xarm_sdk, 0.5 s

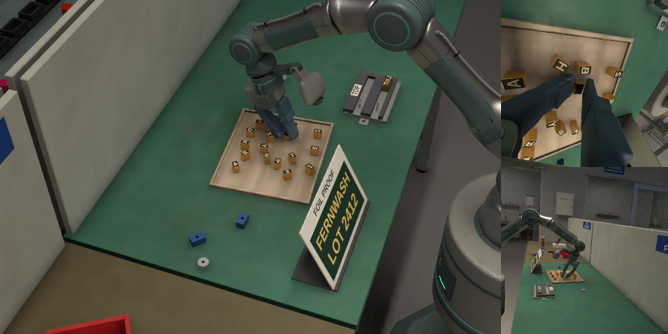R 509 -264 27, -37 18 -91, -82 40 42, 17. Base. Camera 547 1064 1225, 3 -71 -70, -100 -2 -3
arm.set_servo_cartesian([509.5, -263.8, 26.8, 155.4, 0.2, -115.9])
arm.set_gripper_position(157)
base.move(0.0, 0.0, 0.0)

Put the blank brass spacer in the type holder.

arm.set_servo_cartesian([511.0, -264.3, 24.2, 155.3, 0.2, -115.9])
arm.set_gripper_position(82)
